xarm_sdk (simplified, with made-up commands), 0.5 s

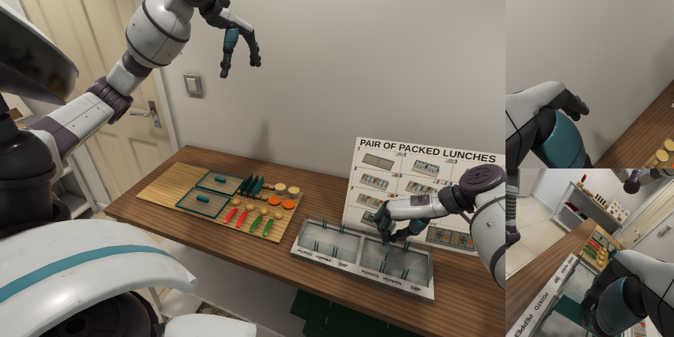R 702 -295 117, 5 18 -98, -30 94 16, 0, tips 22 48 153, 30 66 154, 6 66 154. L 720 240 488, 0 0 -100, -100 0 0, 119, tips 22 14 152, 30 -130 154, 6 -130 154. Base. Camera 88 -388 716, 59 57 -57, 66 -75 -6
right.set_servo_cartesian([702.3, -294.6, 116.9, 171.0, 5.9, -163.3])
right.set_gripper_position(0)
right.move_thumb(22.0, 47.7, 153.0)
right.move_index(30.2, 66.3, 154.4)
right.move_middle(6.4, 66.5, 154.4)
left.set_servo_cartesian([719.6, 239.6, 488.0, 180.0, 0.2, -90.0])
left.set_gripper_position(850)
left.move_thumb(21.5, 13.6, 151.9)
left.move_index(29.9, -129.6, 153.6)
left.move_middle(5.8, -130.1, 154.5)
base.move(0.0, 0.0, 0.0)

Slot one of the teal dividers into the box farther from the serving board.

right.set_servo_cartesian([706.0, -293.6, 89.9, 170.9, 1.4, -163.4])
right.move_thumb(23.6, 59.8, 149.0)
right.move_index(29.5, 59.3, 151.5)
right.move_middle(6.5, 62.2, 152.6)
left.set_servo_cartesian([719.5, 239.8, 488.1, 180.0, 0.1, -90.0])
base.move(-0.1, -0.2, 0.0)
